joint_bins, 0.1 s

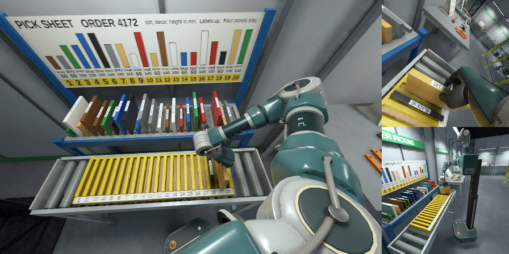R joints 80 58 -125 122 -116 95 8, 307 -295 944, -1 0 -100, -41 -91 0, 3, tips 15 35 124, 16 61 125, 7 45 63, -10 42 56, -22 42 51. Torso joints 863. Base. Head -26 52. Camera 121 -39 1577, 55 -27 -79, -44 -90 0

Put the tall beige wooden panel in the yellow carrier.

126 127 128 125 126 126 127 0 128 128 128 128 128 128 128 128 128 128 128 128 128 128 128 128 128 128 128 128 128
